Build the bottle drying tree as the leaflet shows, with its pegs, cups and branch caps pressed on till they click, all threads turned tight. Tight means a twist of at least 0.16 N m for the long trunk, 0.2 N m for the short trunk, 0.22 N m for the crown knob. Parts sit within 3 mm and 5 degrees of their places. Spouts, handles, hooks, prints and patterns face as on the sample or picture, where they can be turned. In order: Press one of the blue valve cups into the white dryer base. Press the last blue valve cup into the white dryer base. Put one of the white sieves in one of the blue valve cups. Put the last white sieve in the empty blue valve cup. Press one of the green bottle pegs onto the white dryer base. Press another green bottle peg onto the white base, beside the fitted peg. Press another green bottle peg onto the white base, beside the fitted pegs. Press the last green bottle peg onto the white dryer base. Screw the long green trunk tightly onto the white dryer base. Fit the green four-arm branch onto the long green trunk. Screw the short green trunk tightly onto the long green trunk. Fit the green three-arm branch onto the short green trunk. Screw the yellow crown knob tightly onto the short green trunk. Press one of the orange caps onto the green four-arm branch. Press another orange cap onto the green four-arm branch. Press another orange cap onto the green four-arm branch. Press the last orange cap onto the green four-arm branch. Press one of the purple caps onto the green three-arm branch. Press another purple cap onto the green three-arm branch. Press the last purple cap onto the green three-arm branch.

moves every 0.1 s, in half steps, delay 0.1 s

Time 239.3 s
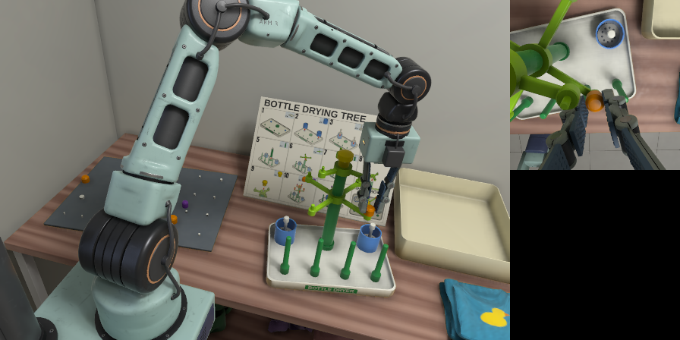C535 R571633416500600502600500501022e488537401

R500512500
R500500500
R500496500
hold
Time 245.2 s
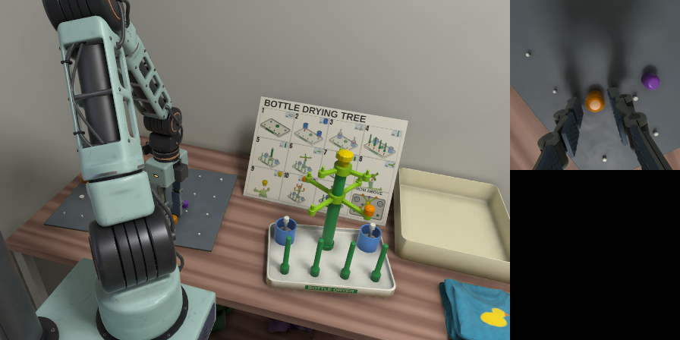C535 R453676451500600500543500591035e441535401

hold
hold
hold
hold
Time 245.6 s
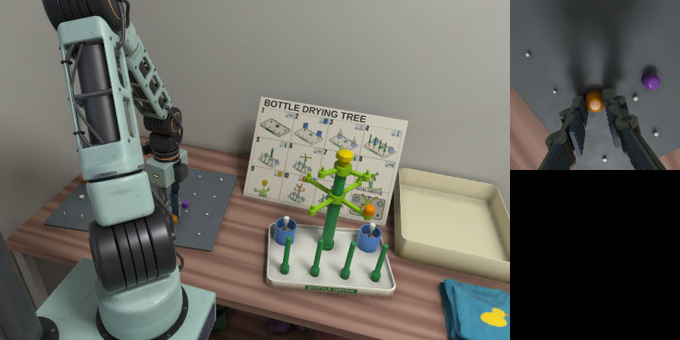C535 R453676451500600500543500591022e441535401

R500492500
R500476500
R510468508500498500500
R525470522500492500500
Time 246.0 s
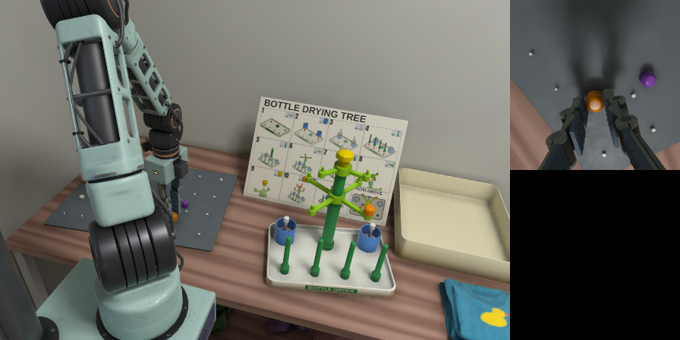C535 R454672451500600500542500591022e442533399

R545470536499488498500
R561462548499484498500
R570458552500480500500
R578454554500478500500
